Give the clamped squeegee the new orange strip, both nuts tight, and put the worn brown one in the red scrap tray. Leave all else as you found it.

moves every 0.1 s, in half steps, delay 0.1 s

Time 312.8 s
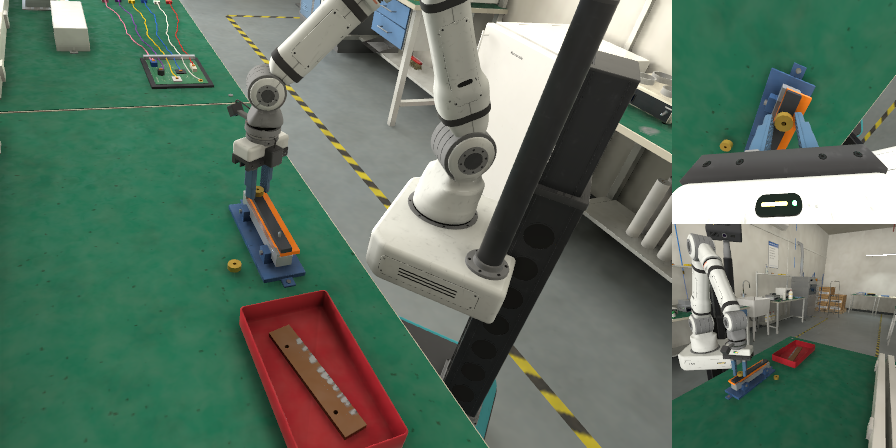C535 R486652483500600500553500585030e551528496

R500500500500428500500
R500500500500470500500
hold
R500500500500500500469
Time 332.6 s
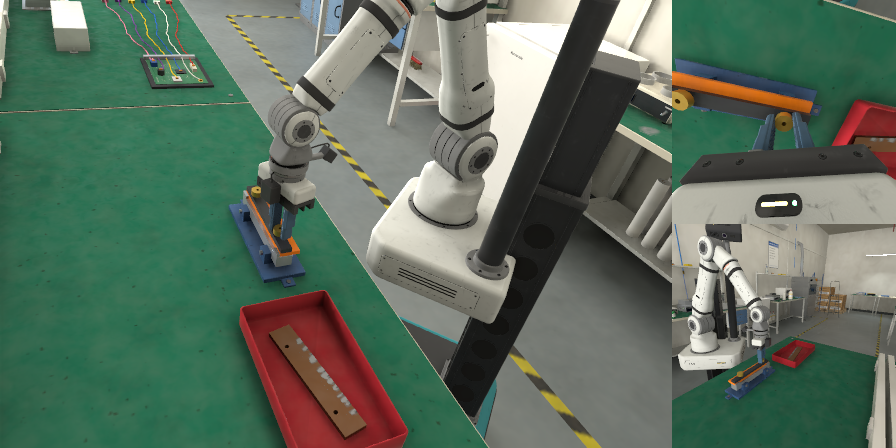C535 R501652451500600500561500420024e557527484

R498502501499622498500
R498502501499622498500
R498502501499620498500
R498502501497620499500
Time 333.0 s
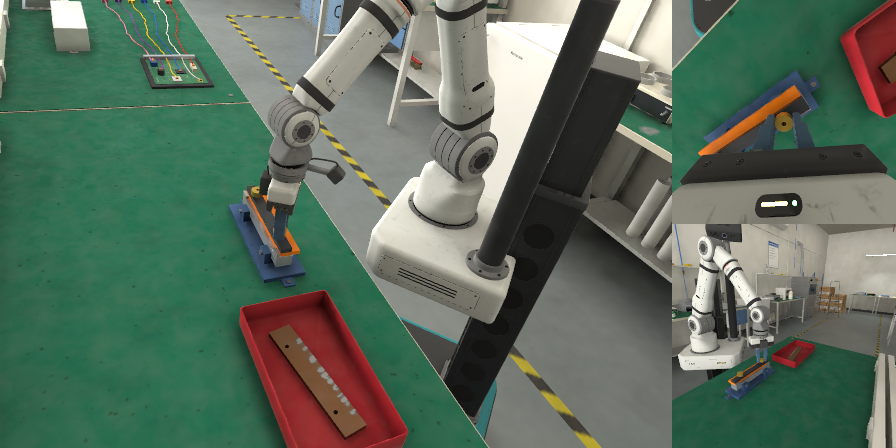C535 R501652451500600500481500402024e557527484

R498502501497620499500
R499502503498620501500
R499502503500620500500
R499502503500622500500
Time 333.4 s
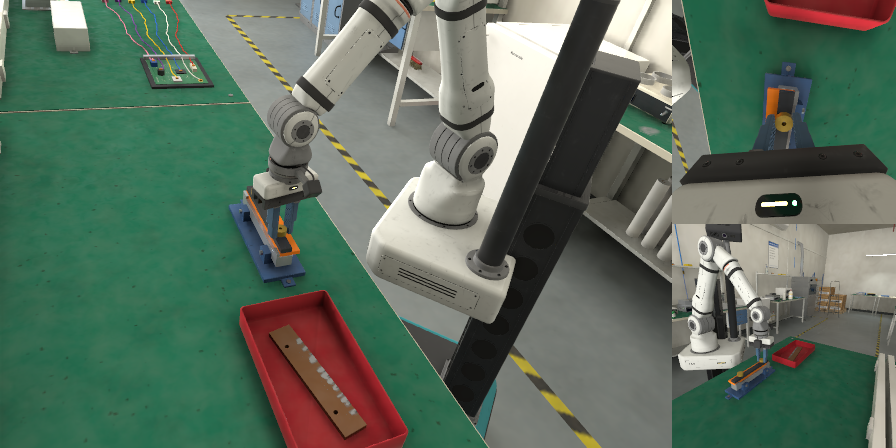C535 R501652451500600500415500448024e557527484

R501502502498622501500
R501502502498620501500
R501502502499620498500
R501502502499612498510
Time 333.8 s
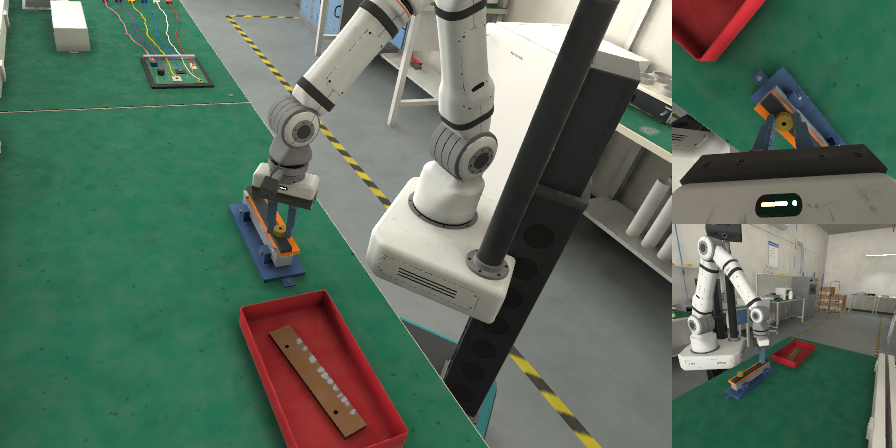C535 R501652451500600500404500528024e557527484

R501502502499574498507
R501502502500532500500
R500500500
hold
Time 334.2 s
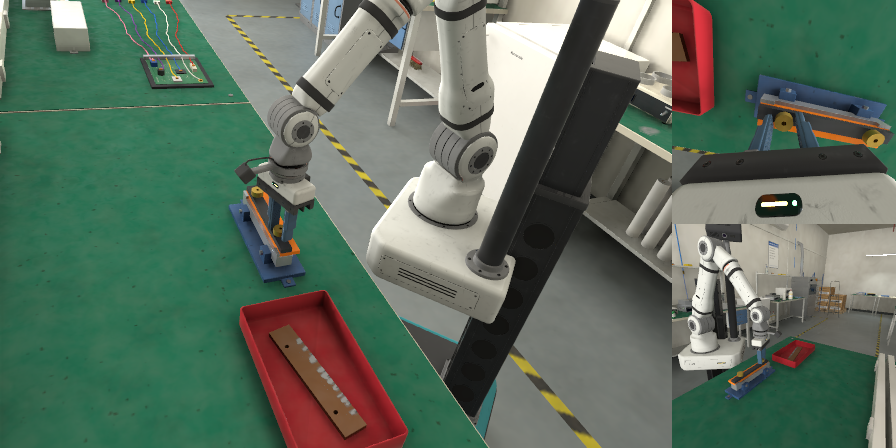C535 R501652451500600500432500573031e557527484

hold
hold
R500500500500454500500
R500500500500408500500
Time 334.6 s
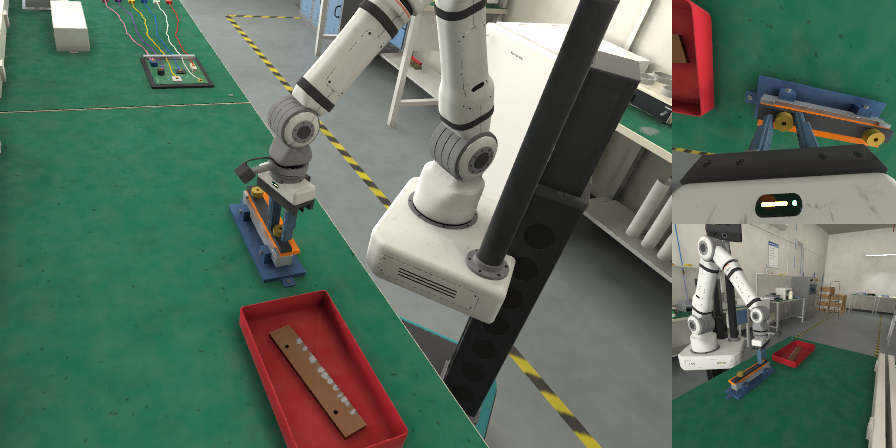C535 R501652451500600500431500572031e557527484

R500500500501382502500
R500498500501380502500
R500498500501380502500
R500500500500382500500
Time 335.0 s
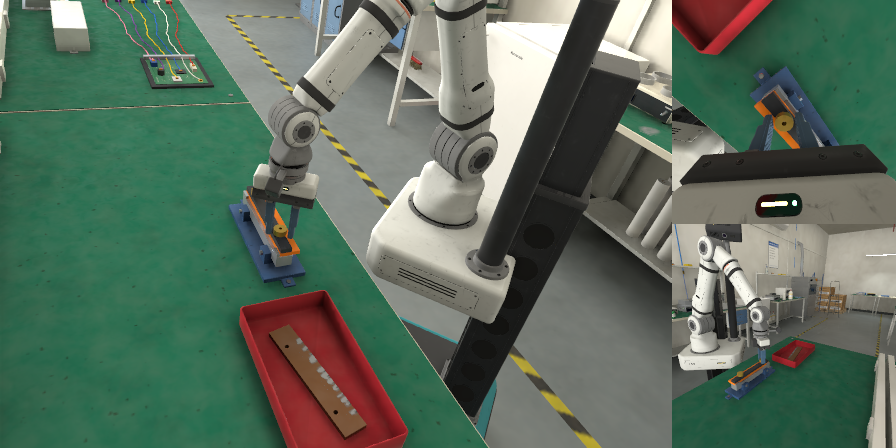C535 R501652451500600500400500500031e557527484

R500500500502382499500
R500500500503380501500
R500500500501380502500
R500500500500380500500
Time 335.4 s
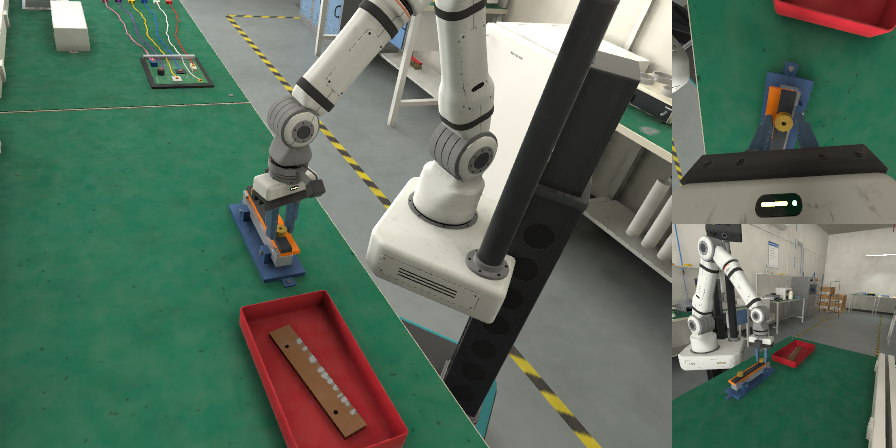C535 R501652451500600500433500426031e557527484

R500500500500382500500
R500500500501382502500
R501498502501380502500
R500498500501380502500
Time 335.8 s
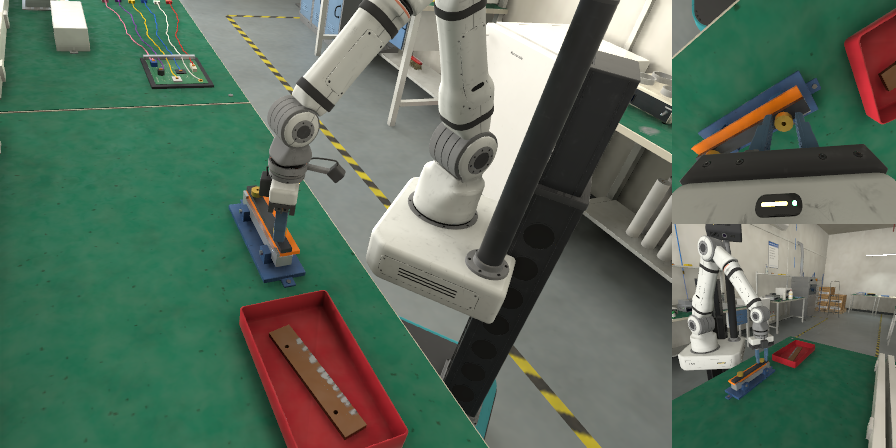C535 R501652451500600500510500400031e557527484

R500500500502382499500
R500500500503382501500
R500500500501380502500
R500498500501380502500
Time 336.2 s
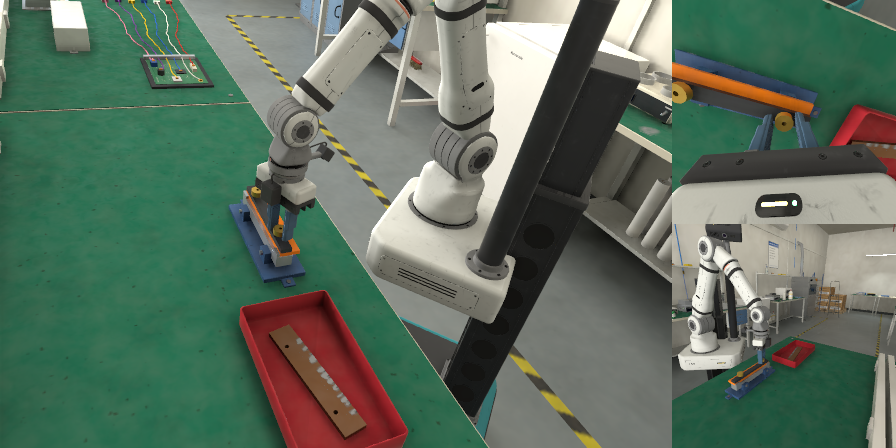C535 R501652451500600500580500440031e557527484

R500500500500380500500
R500500500500382500500
R500500500501382502500
R500498500501380502500
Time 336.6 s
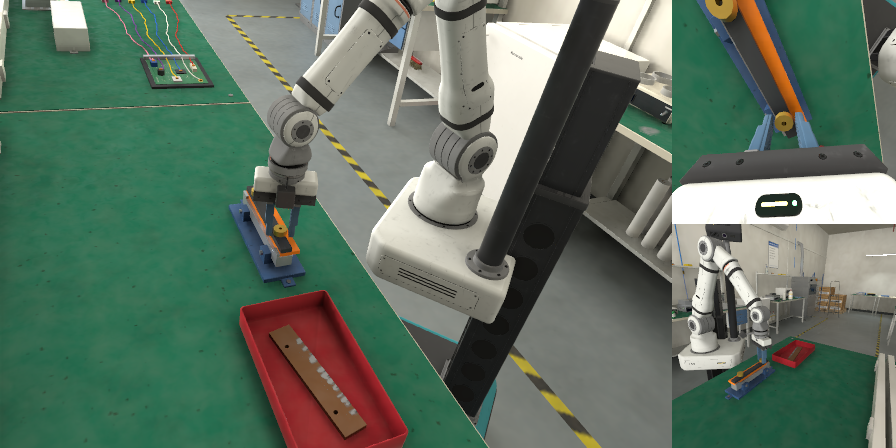C535 R501652451500600499598500520031e557527484

R500498500501380502500
R500500500501382502500
R500500500501382502500
R500500500501380502500
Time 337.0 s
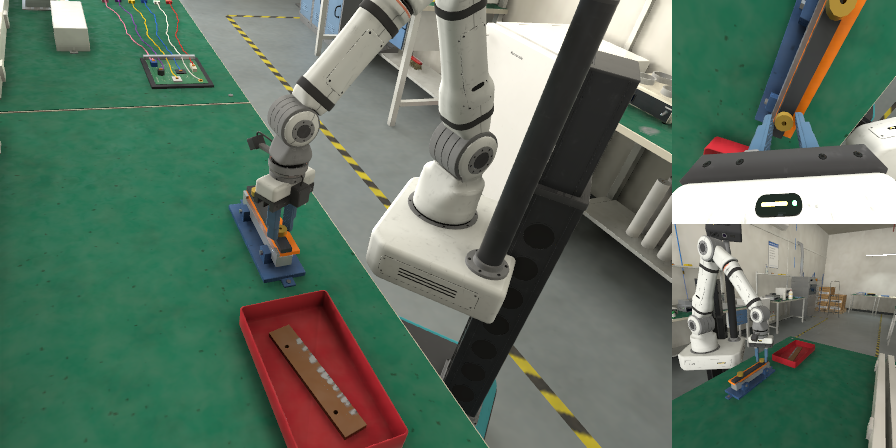C535 R501652451500600500551501586031e557527484

R500500500500380500500
R500500500500388500500
R500500500501428502500
R500500500501470502500
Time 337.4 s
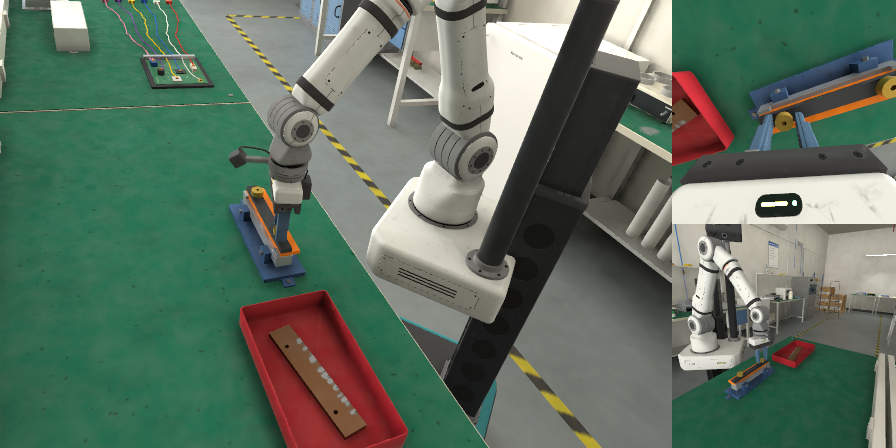C535 R501652451500600499474501597031e557527484

hold
R500498500500500500469
hold
hold
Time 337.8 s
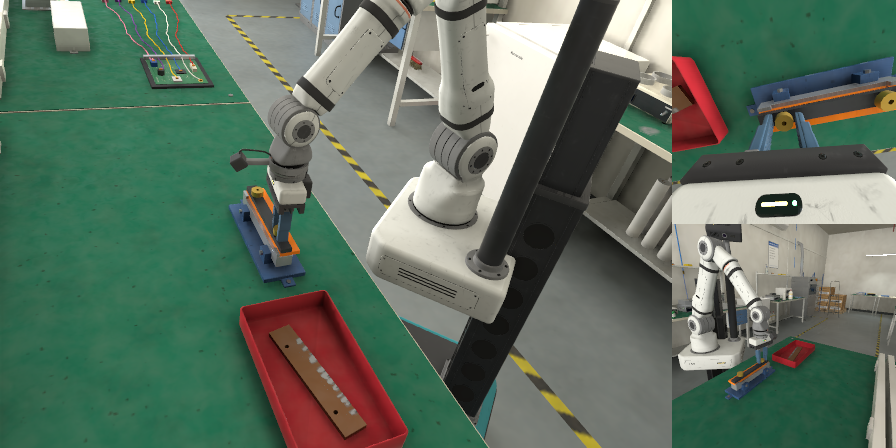C535 R501652451499600500469500595027e557527484

hold
hold
hold
R500500500499546498500
R500500500499594498500
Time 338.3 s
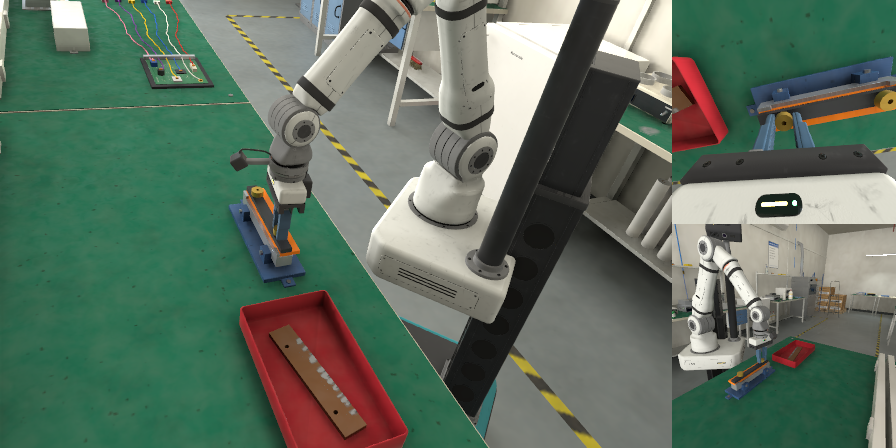C535 R501652451499600500471500596024e557527484

R500500500499618498500
R500500500499618498500
R500500500497618499500
R500500500497620499500
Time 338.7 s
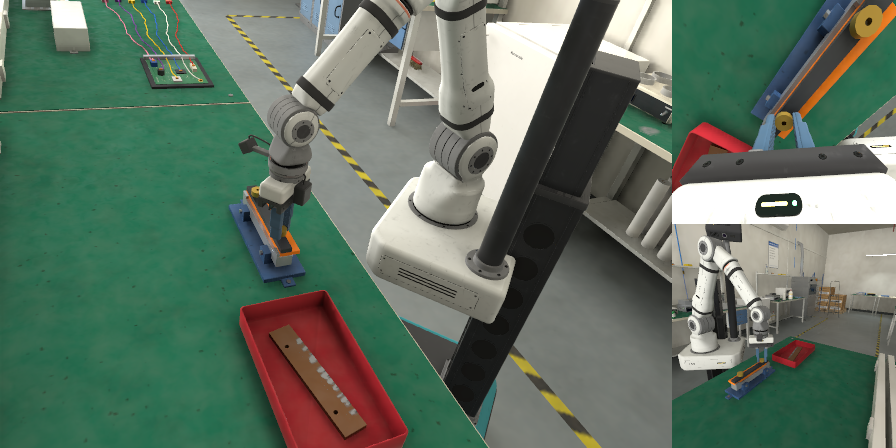C535 R501652451500600500549500587024e557527484

R500500500497620499500
R500500500499620498500
R500500500500620500500
R500500500500620500500
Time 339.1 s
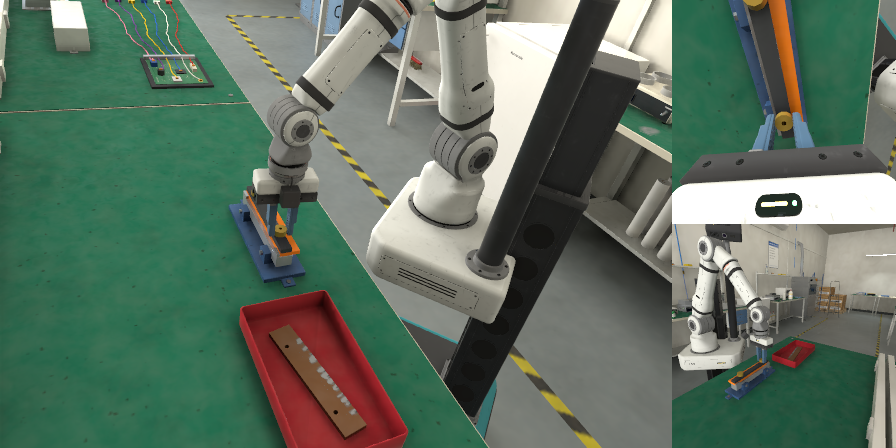C535 R501652451500600500598500522024e557527484

R500500500499618498500
R500500500497618499500
R500500500497620499500
R500500500499620498500
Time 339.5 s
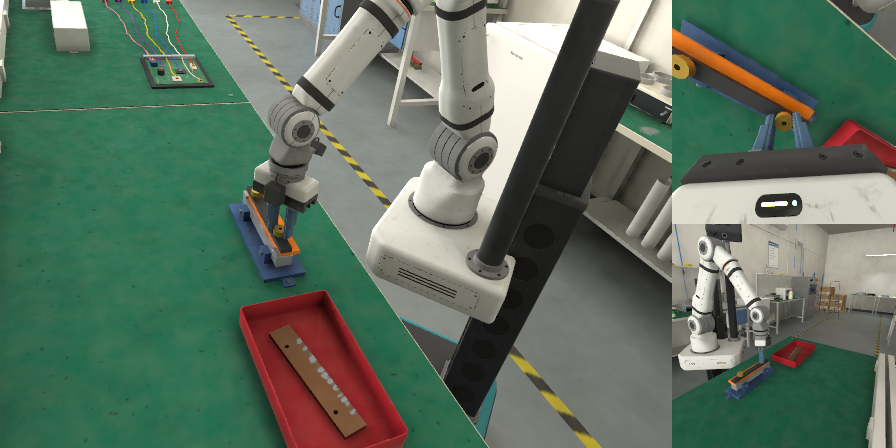C535 R501652451500600499582500443024e557527484

R500500500499620498500
R500500500499620498500
R500500500499620498500
R500500500497618499500
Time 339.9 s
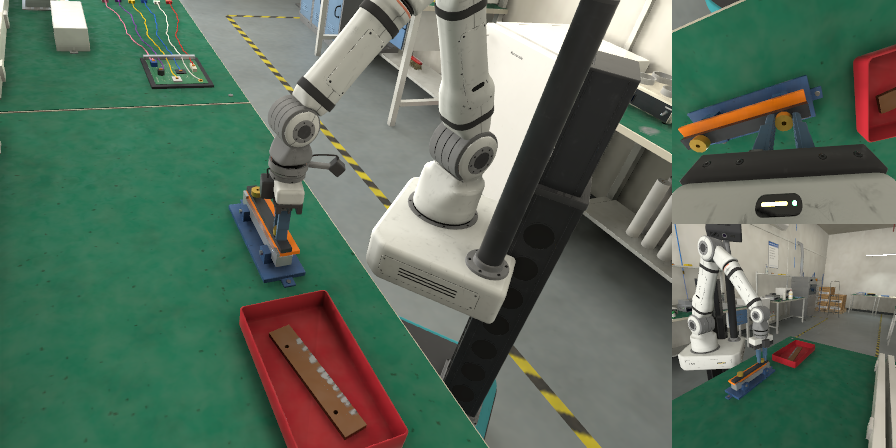C535 R501652451500600500512500401024e557527484

R500500500497618499500
R500500500497620499500
R500500500497620499500
R500500500497620499500
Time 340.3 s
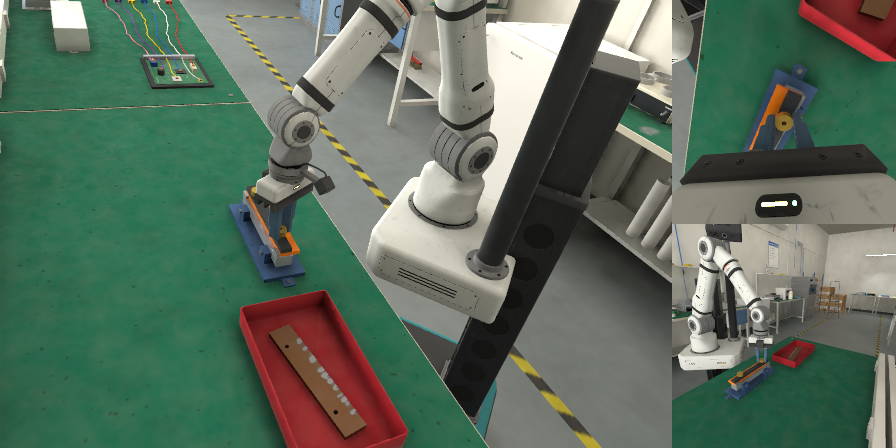C535 R501652451500600500434500425024e557527484

R500500500497618499500
R500500500498618501500
R500500500498620501500
R500500500500620500500
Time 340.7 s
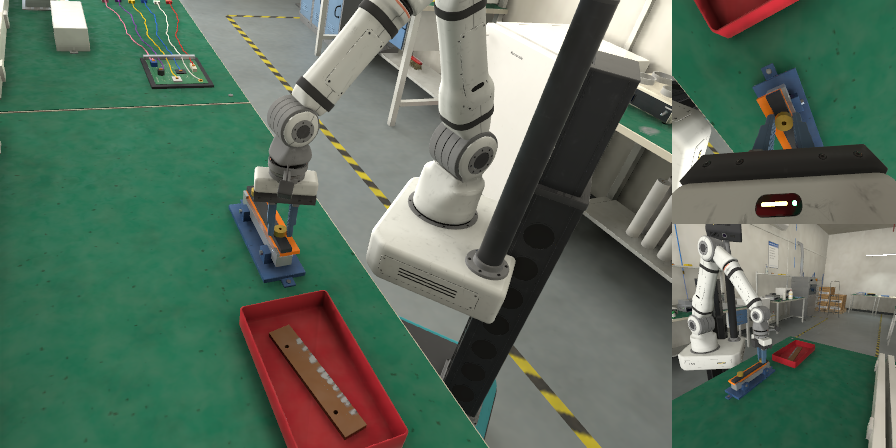C535 R501652451500600500400500498024e557527484

R500500500500620500500
R500500500497612499510
R500500500497572499507
R500500500500530500500
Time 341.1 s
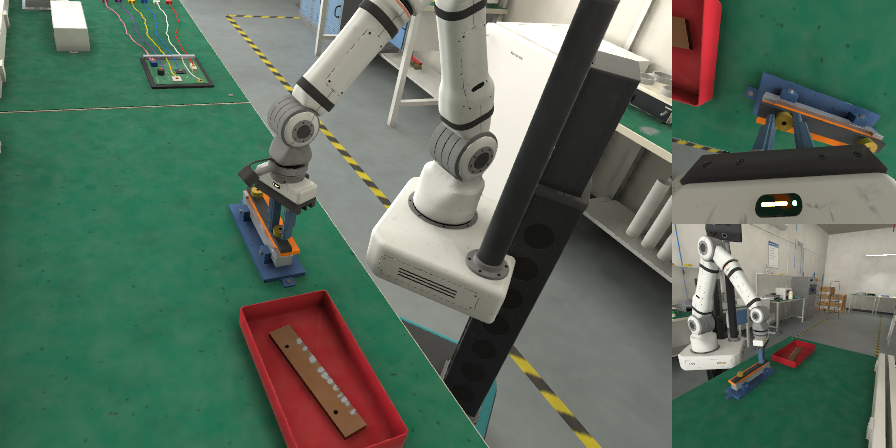C535 R501652451500600499428500570024e557527484

hold
hold
hold
R500500500500452500500
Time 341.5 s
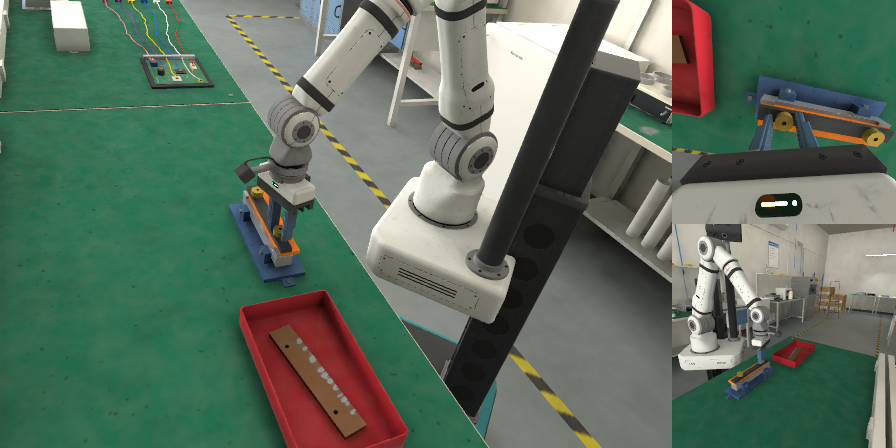C535 R501652451500600500433500574031e557527484

R500500500500406500500
R500500500500382500500
R500500500501382502500
R500500500501382502500
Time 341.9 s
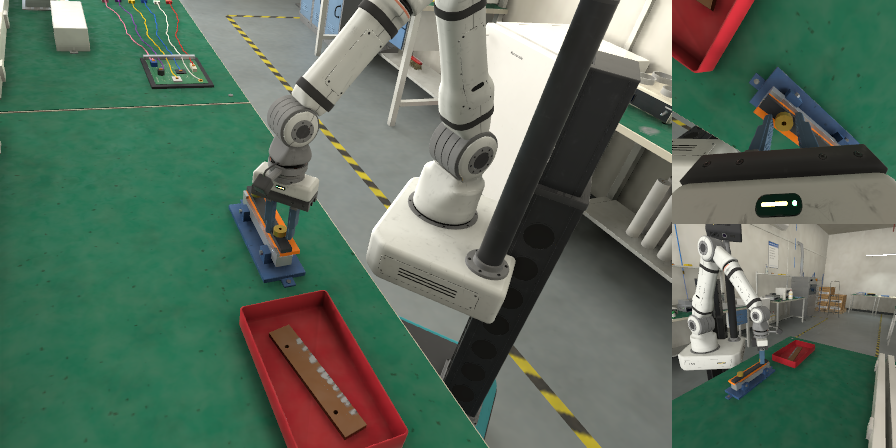C535 R501652451500600500402500521031e557527484

R500500500501380502500
R500500500500380500500
R501500502500380500500
R501498502501382502500
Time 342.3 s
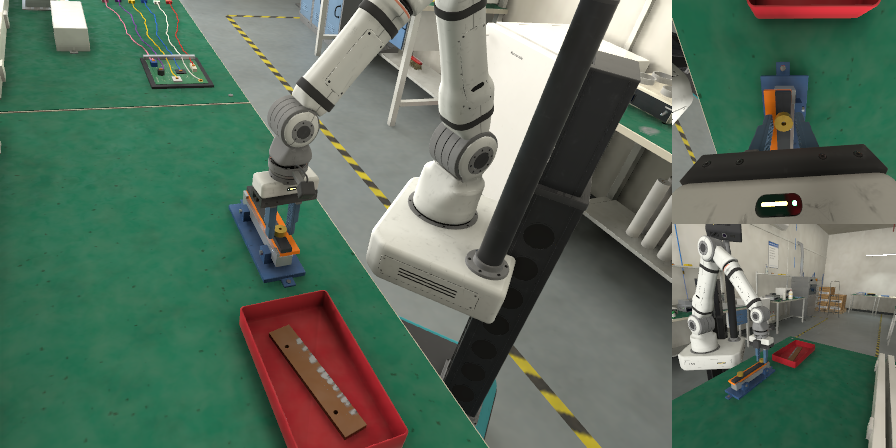C535 R501652451500600499419500441031e557527484

R500498500501382502500
R500500500503380501500
R500500500503380501500
R500500500501380502500
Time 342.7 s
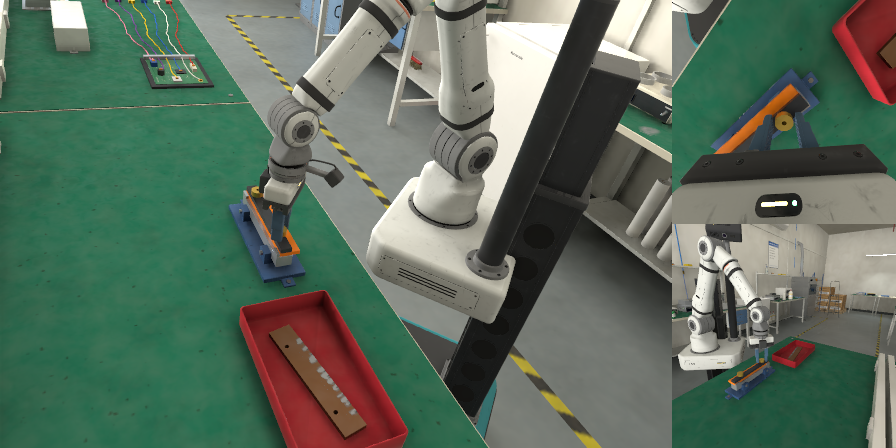C535 R501652451500600500489500401031e557527484

R500500500500382500500
R500500500500382500500
R500500500501382502500
R500498500501380502500
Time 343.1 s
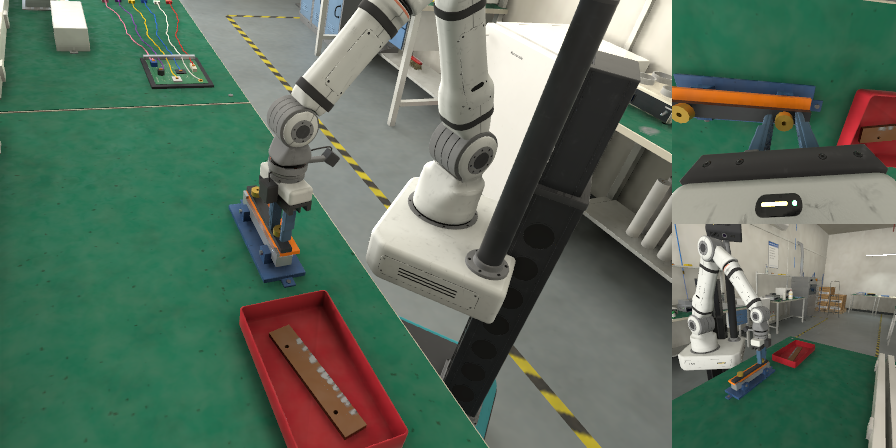C535 R501652451500600499566499425031e557527484

R500500500501380502500
R500500500503380501500
R500500500501382502500
R500498500501382502500
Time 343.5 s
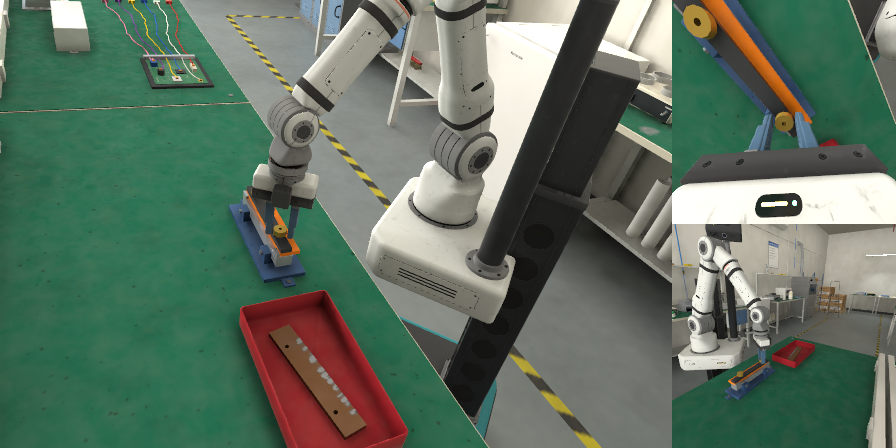C535 R501652451500600500600500499031e557527484

R500500500501382502500
R500500500501380502500
R500500500500380500500
R500500500502380499500
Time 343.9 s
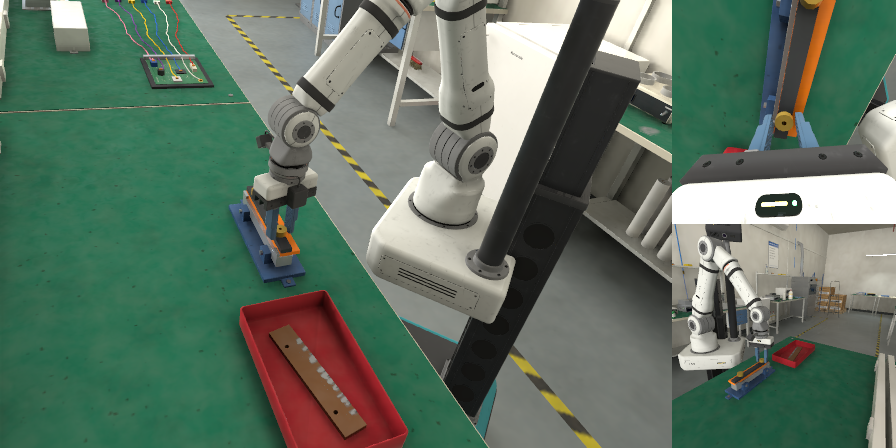C535 R501652451500600499568501574031e557527484

R500500500501380502500
R500500500501380502500
R501498502501390502500
R500500500500428500500
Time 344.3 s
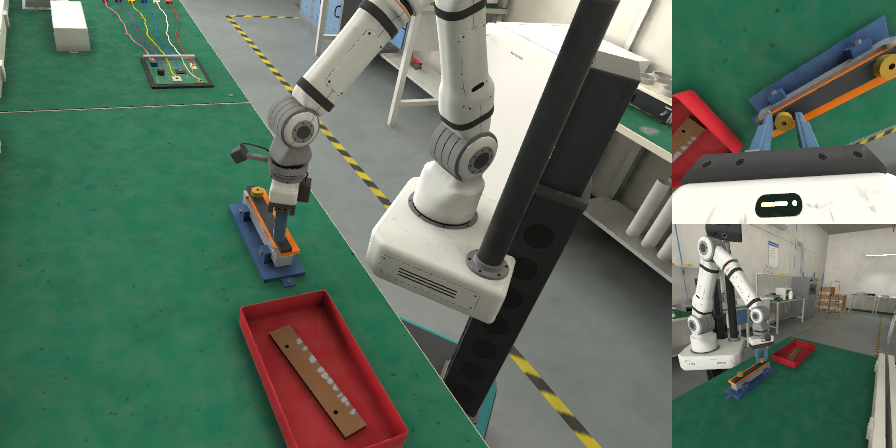C535 R501652451500600500491500600031e557527484

R500500500500470500500
R500500500
R500498500500500500469
hold
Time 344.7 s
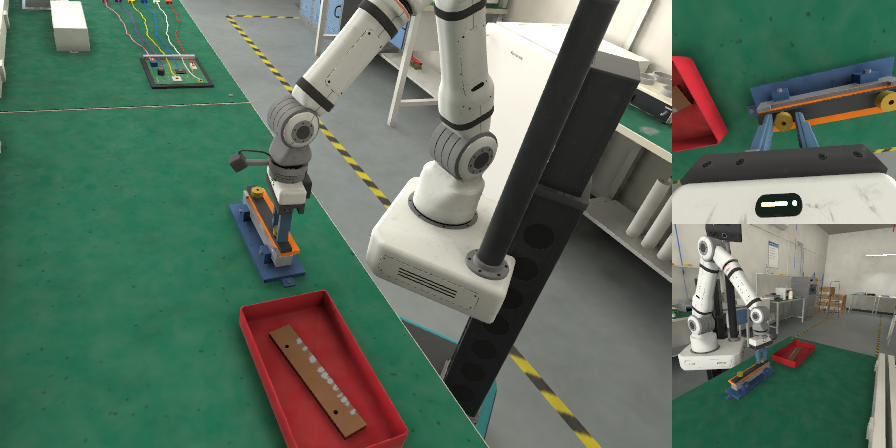C535 R501652451500600500469500595031e557527484

R500500500
hold
hold
hold
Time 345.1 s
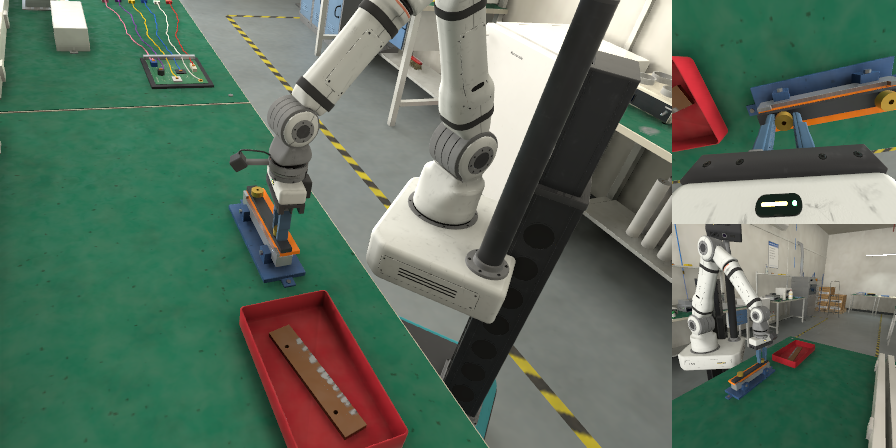C535 R501652451500600500469500595024e557527484

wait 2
R500500500500548500500
R500500500500594500500
R500500500500618500500
R500500500499618498500
